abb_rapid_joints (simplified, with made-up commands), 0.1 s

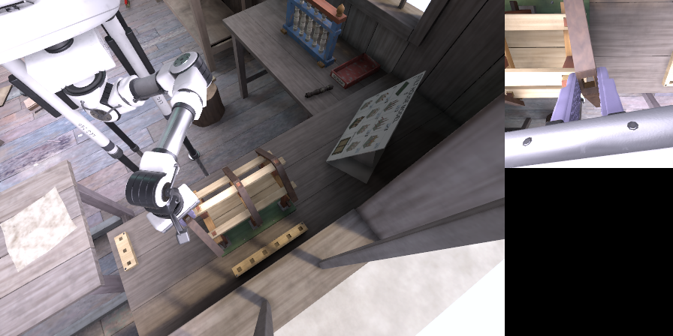R joints -59 110 80 97 69 96 -53, 734 65 336, 1 0 -100, 22 -98 0, 21. Torso joints 660. Base. Camera 976 173 956, -40 18 -90, 52 85 -6
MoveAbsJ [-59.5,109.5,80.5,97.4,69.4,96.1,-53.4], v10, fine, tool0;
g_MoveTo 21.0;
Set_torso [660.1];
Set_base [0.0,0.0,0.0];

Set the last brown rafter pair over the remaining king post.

MoveAbsJ [-65.2,107.8,78.1,101.2,70.1,97.3,-40.7], v300, fine, tool0;
g_MoveTo 0.0;
